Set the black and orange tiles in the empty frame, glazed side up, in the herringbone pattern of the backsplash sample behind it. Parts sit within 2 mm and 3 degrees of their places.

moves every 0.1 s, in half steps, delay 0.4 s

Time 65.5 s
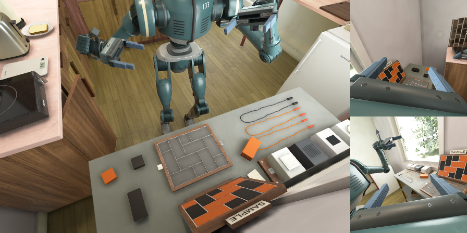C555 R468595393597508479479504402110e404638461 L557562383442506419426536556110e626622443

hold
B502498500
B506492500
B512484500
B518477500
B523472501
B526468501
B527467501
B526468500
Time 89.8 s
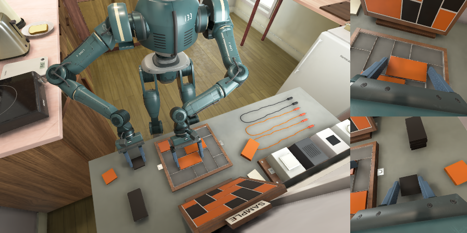C555 R463677315528575440409500458049e387614385 L520674318525574438407499462110e569615390

R506474498 L504476500500498500500
R520458497 L522466503500492500500
R540454494 L546466508500486500500
R568462491500502500500e540506460 L575474512500482500500
R589474487e561516447 L597484517500480500500
R601486487 L611494520500478500500
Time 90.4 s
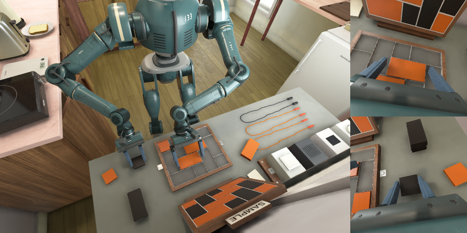C555 R464674315527575440409500458048e387613385 L521671318525574438408499461110e570614390

R603494487500502502500 L615496520500478498500
R603498485 L615498520500478498500
R605500485498502500500 L615498522500476500500e566488535
R605500485 L615498522500478500500e564484537
R603498487500502500500 L615498520500478498500
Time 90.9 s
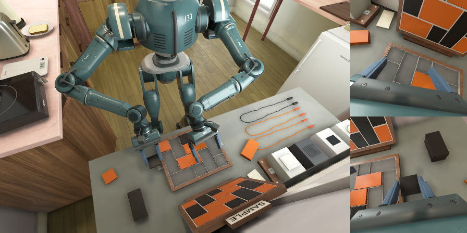C555 R485667313527575440409500459048e399616375 L544666322535574443416499446110e584611394

R603498487500502500500 L613502520500478498500
R599500487 L605506521500478500500
R585504488e587496488 L591508517500480500500
R568506491500502500500 L573510514500480498500
R544510494 L545510510500486498500
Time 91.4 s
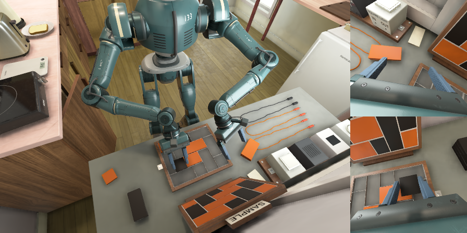C555 R513666309525576439408499461048e425622365 L574665328547574451428500430110e601609404

R528512497 L526508505500492500500
R512510499 L510504501
R504508500 L502504500
R500506500
R500504500
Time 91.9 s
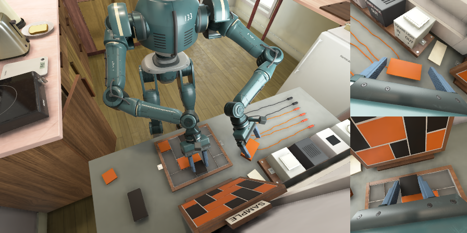C555 R531668307524576439407499462048e446622363 L593668332554573459440500420110e609609411

hold
hold
hold
hold
hold
R500508500 L500510500500502500500
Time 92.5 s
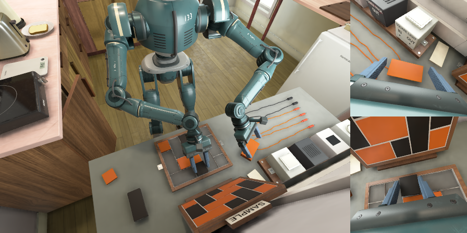C555 R532670307524576439407499462048e448623363 L594668332554574460441499419110e609609412

R500514502 L500520502500504500500
R500518502500500498500 L500526502502504500500
R500518502 L500526502502504500500
R500516500 L498520500
L500512500
R500502500 L500504500
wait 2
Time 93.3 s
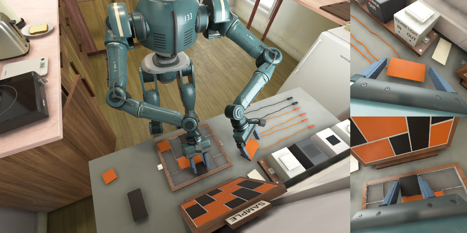C555 R532673307525575439407500462048e448624364 L594673332553574459439500421110e609611412

R500500500500500500510 L500500500500500500484
R500500500500500500509
hold
hold
hold
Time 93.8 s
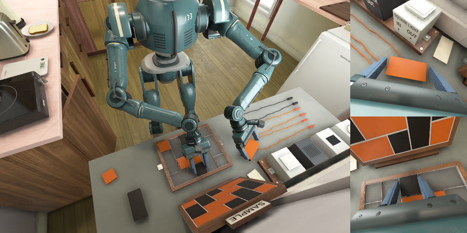C555 R532674307525575439407500462048e448625364 L594675332553574459438500421110e609612412

L500500500500500500492
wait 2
R498490500 L500488500
R494478500500500500514 L496476498500502500500
R478466499500498500500 L480466491498506500500
R458466498500496500512 L457464484498510500500
R426474496500494500500 L429470474500514500500e472490467
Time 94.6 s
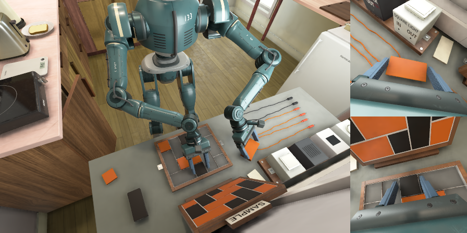C555 R532674307525575439407500462057e448625364 L594675332553574459438500421102e609612412

R404486495500492500500 L408482465500516500500e456492454
R392496493500492500500 L398492459500518498500
R388500494500492500500 L392498459500518500500
R390502496500494500500 L394498459500518500500
R388502496500494500500e402474533 L392498459498518500500
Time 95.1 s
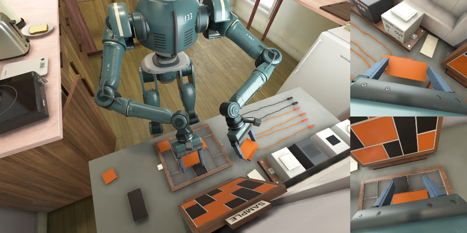C555 R521667307527575440409500459074e438622363 L583667328549574454432500427102e607609409

R388504496500492500500e406468537 L392498459498518500500
R386502494500492500500e412468542 L392500459500518502500
R388502494500494498500e418470548 L392498459500520502500
R388502494500494498500e426464548 L392498459500520500500
R388502496500494500500 L394498461498518500500
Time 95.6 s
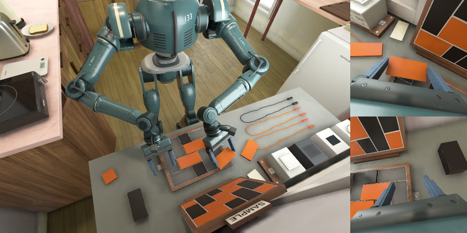C555 R491667305531575441412500453074e410618369 L555666317542573446421500438102e590610396

R388502494500492500500 L398500463498518500500
R390506496500492500500 L412504468500518500500
R394510495500494500500 L431506473500516500500
R412512496500494500500 L453510482498512502500
R432512495500494500500 L473512489
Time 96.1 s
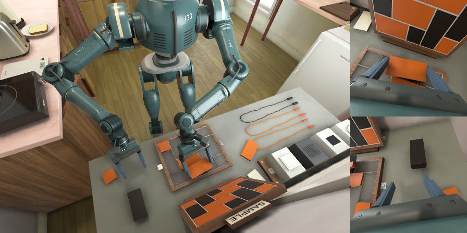C555 R462667303535574443415500448074e389609381 L527666306532573440412500452102e567611388

R456512498 L490512495500504500500
R474510499500498500500 L496508498
R490506501500498500500 L500506500
R498504500
hold
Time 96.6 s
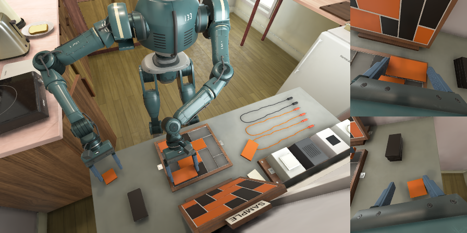C555 R438669301539574445418500443074e379603390 L513668300525573437408499462102e552611387

hold
hold
hold
hold
L500500500
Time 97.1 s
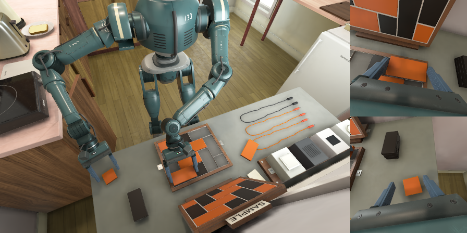C555 R436671301539574445418500442074e378603391 L513669300525573437407499463102e551612387

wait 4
R498510496500498500500 L500506500500498500500
R496520494500494500495 L500512500
R494526496 L500516500
R494524498500496500490 L500514502502500500500
R498518498 L500510502
R500512498 L500506500
L500504500
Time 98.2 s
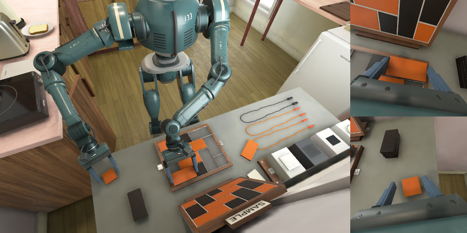C555 R436673300541574446420500440069e379604390 L513671300525573437408499462102e550613387

hold
hold
R500500500500500500482 L500500500500500500510
hold
hold
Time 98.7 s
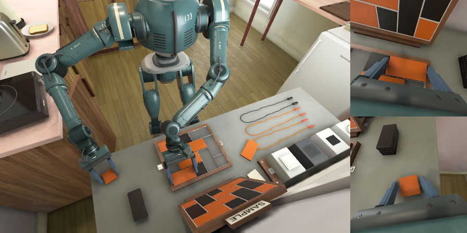C555 R435677300541574447421500439059e380606390 L513673300525574438408500462102e549614388

hold
hold
R500500500500500500492
hold
hold
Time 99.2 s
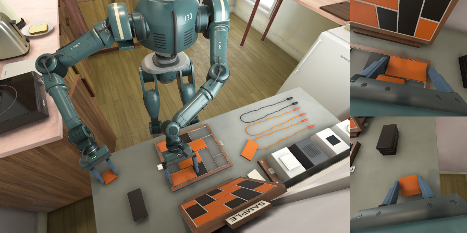C555 R435677300541574447421500439048e380606390 L513673300525574438408500462110e549614388

R502488502 L500490500
R506474502 L504478502500502500486
R522458503 L518470507500510500500
R544454504500504500500 L537472514500520500476
R571462508500506502500 L561480523498526500500
R595474511498506500500e523508471 L580490534498530500486
R609488513498506500500e534518460 L592496539500532500500
R613494512500508500500e544528456 L594500539500534500500
R615500514500508500500e554536453 L596504539500534500500
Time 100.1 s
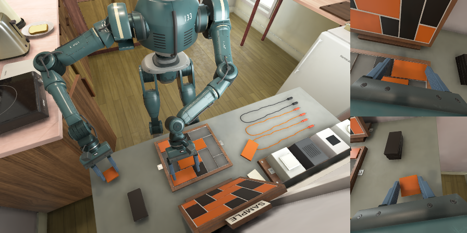C555 R440670301541574446420500440048e379603390 L517668302521574436405500469088e559611387

R613500514500508500500e560536453 L596504541500532500500
R611500514500506500500 L594502541500532500500e600472567
R613498512500506498500 L594500541498532500500e590468572
R615498514500508498500 L596500541498532500500e578466572
R613500514500508500500 L594502541500532500500e566460569
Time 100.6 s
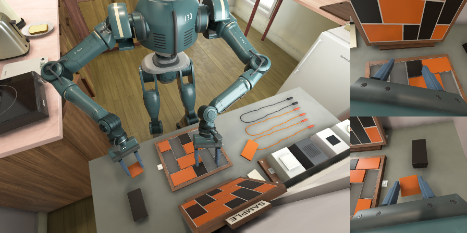C555 R467666305537574444417500445048e389609380 L540666312501573431400499497074e594608398

R605500513498506500500 L588504538500532500500
R597500511498504500500 L582502536500530500500
R587500512500504500500 L574502532500526500500
R577500510500504500500 L563502525500522500500
R567500509500504500500 L553506521500520500500e518510535
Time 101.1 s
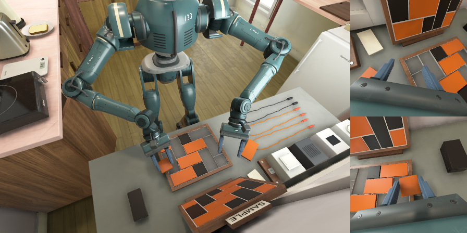C555 R497666309533574441413500451048e410618369 L564667324482572433404500526074e616600417

R569500509500504500500 L549508524500520500500e521542551
R585498510500506500500 L549512526500524500500e517552551
R605498513500506500500 L547512524498524500500
R613500514500506500500e616492500 L533510516498520502500
R607502515500506500500e612470500 L518508509498512502500
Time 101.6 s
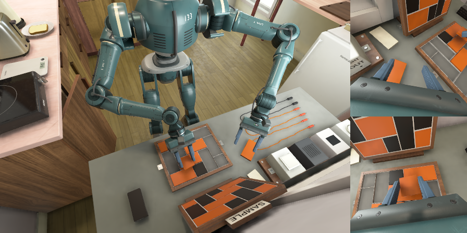C555 R519666312531574440411500454048e430623364 L583667332467571438412500547074e623593428

R589504512498506500500e596458499 L508506504500506500500
R569506509498506500500e580460502
R546510506e554474505
R528510503500502500500e534488508
R512510501e516498505
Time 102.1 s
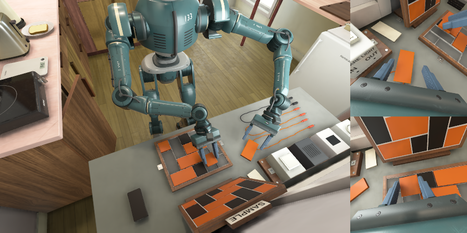C555 R545667316527574439409500459048e457621364 L593670337456570444421500561074e625602436

R504508500
R500506500
hold
hold
hold
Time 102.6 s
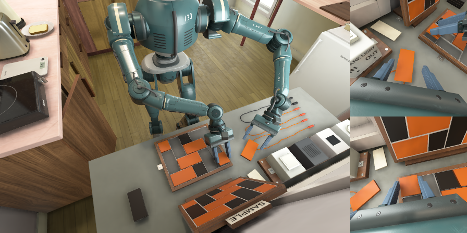C555 R557669317525574437407499462048e470615365 L593670337456571444421500562074e625602436

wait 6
R500508500502500498500 L498510492500498500500
R500514500 L497520484500496500495
R500520500 L495528480500496500500
R502518500502500500500e508498502 L495524484500496500487
R500514500e506494500 L498520492
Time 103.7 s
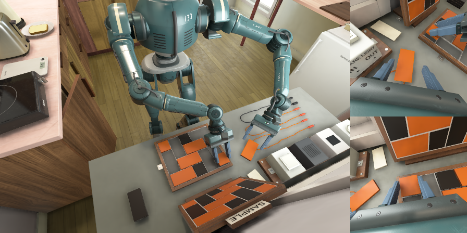C555 R557670317525574437408499462048e470616366 L593671337456571444421500562074e625603436

R500506500 L500512498
hold
hold
R500500500500502500510 L500500500500500498482
R500500500500502500509
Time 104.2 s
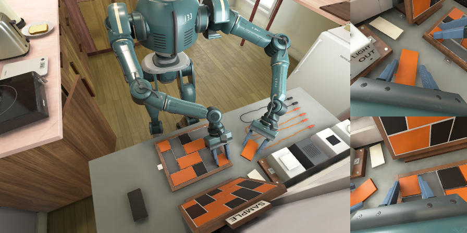C555 R557674317526574438408501462048e471616366 L592676333458571443419499559059e623606432

R500500500500500500500 L500500500500500500500
hold
hold
L500500500500500500492
hold
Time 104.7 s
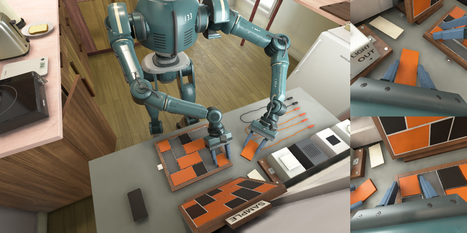C555 R557674317525574438407501463057e471616366 L592677333458571443419500559049e623606432

hold
R498490500 L500488500
R494478498500500500514 L496474502
R480466491 L482460507500506500500
R461462482498500500517 L465454512500514500500
R434468469 L443462519500518500500
R414480460 L425476528500520500500
R402488455 L415488530500522502500
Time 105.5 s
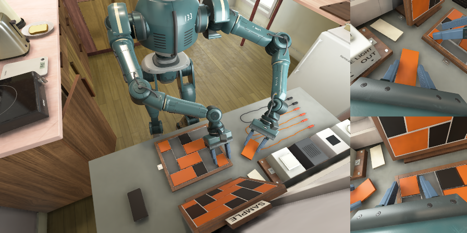C555 R556671317526574438407501462062e470615366 L591673333458571443420500559049e624604433

R400492455498500498500 L411494531500522502500
R396494453 L408498533500522500500
R398494453e410484499 L410498533500522500500
R398494453e416480502 L412500533500522500500
R398494453498500500500e418484508 L412500533500522500500
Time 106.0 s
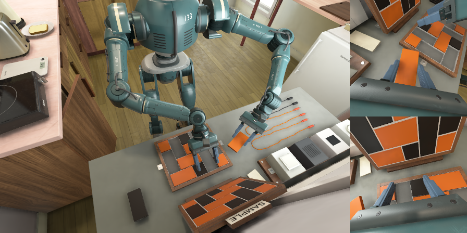C555 R536665307526574437407500462074e452612359 L574666339449571451431500573049e625601433

R398494453e423484512 L412500533500522500500
R396494453 L413500530500522502500e482494465
R398494453498500500500 L427504528500520502500e482500469
R396496453 L441506523500518500500
R400498455 L461510516500514500500
